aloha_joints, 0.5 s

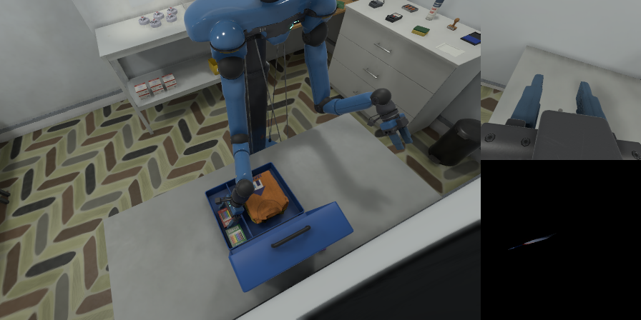R joints 23 15 94 -29 -96 -116, 481 -500 813, -2 -51 -86, 100 -4 0, 94. L joints 10 19 118 4 -82 -3, 651 300 1029, 82 8 -57, 10 -100 0, 46. Torso joints 619. Base. Camera 862 -534 1823, -52 20 -83, 46 88 -8
[0.170, 0.324, 2.065, 0.062, -1.430, -0.050, 0.49, 0.399, 0.256, 1.633, -0.499, -1.674, -2.032, 1.00, 0.619, 0.000, 0.000, 0.000]

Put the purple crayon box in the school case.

[0.169, 0.324, 2.065, 0.062, -1.430, -0.050, 0.49, 0.399, 0.265, 1.673, -0.502, -1.715, -2.056, 1.00, 0.619, 0.000, 0.000, 0.000]
